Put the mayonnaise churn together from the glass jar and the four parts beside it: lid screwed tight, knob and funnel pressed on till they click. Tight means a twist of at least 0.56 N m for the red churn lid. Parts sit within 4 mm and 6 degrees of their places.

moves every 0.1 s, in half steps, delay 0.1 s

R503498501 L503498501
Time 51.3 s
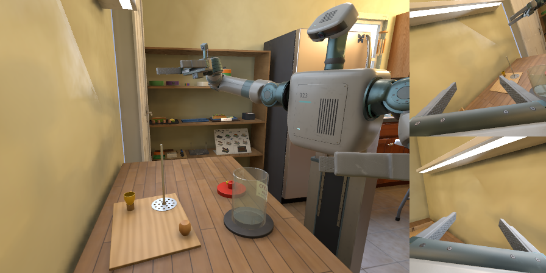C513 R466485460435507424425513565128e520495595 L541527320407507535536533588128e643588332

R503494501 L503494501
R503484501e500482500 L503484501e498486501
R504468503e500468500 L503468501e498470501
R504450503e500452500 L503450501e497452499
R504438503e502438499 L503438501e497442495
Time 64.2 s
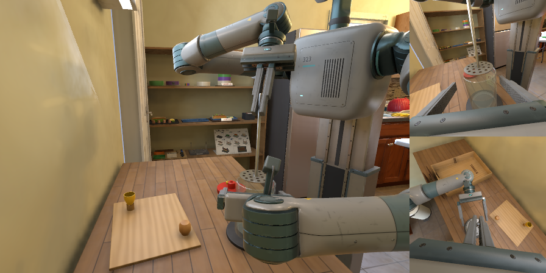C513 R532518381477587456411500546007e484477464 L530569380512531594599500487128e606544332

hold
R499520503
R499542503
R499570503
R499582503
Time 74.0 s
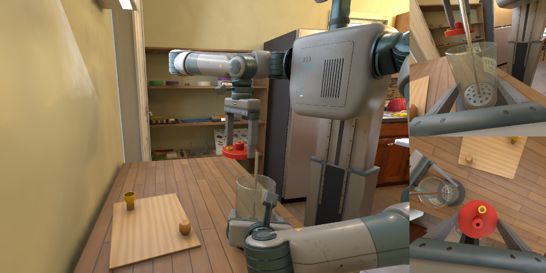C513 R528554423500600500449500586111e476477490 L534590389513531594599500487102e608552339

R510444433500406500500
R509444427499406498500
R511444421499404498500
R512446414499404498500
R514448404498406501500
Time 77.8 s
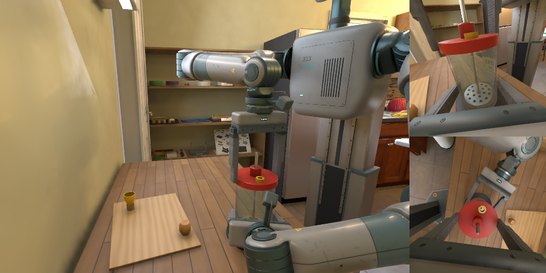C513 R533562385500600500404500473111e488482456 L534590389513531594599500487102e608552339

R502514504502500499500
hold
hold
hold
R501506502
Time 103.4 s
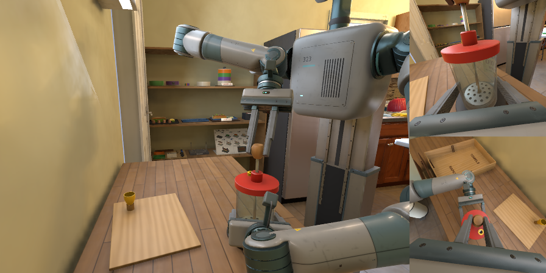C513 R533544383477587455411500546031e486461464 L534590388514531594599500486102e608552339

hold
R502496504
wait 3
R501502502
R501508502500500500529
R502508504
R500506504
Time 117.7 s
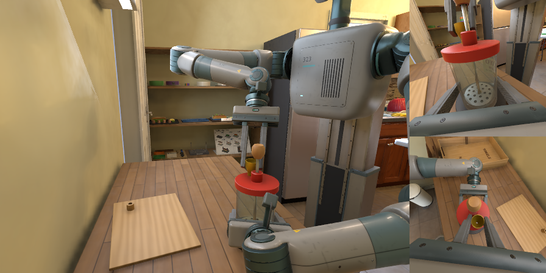C513 R532556391486586451404500527035e479476478 L534590388514530594599500485102e607552339

R502500504
hold
R502500504
R502496504 L502498499
R503478510 L498490481
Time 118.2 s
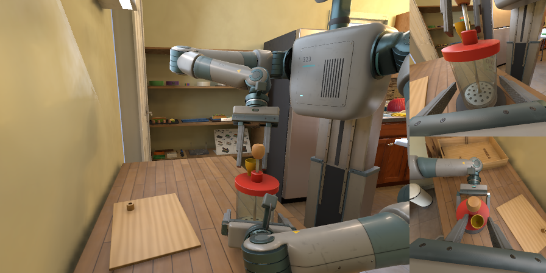C513 R531556391486586451404500527056e479476478 L534590388514530594599500485128e607552339

R502454517 L493478459
R496426529 L491462435
R489412541 L490448425e473444462
R478404551 L490434425e474438459
R470410557 L490426429e476432456
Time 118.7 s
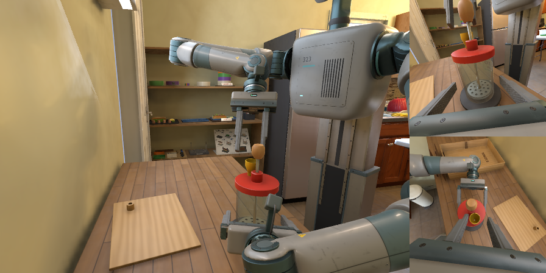C513 R530544396486586450404500527056e479468483 L532584377514530594599500485128e605547336

R470426552 L492430446e481440465
R473446546 L494438461
R483466533 L498456477
R490480520 L500472487
R496490511 L501486493
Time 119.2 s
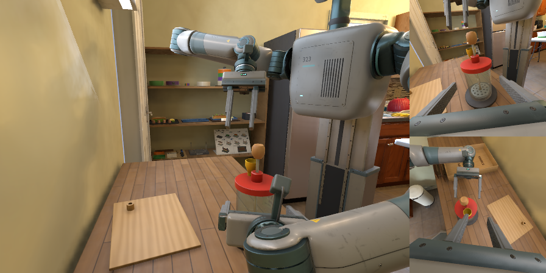C513 R524531406486586450404500527056e478455499 L531571367514530594599500485128e602536328

hold
hold
hold
hold
hold
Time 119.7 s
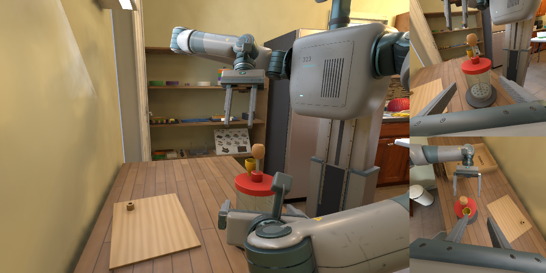C513 R524530406486586451404500527056e478455501 L531570366514530594599500485128e602535327

hold
L502498504
hold
hold
hold
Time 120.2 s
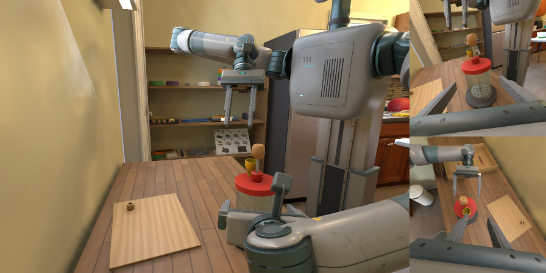C513 R524530406486586451404500527056e478455501 L531570366514530594599500485128e602535327

done
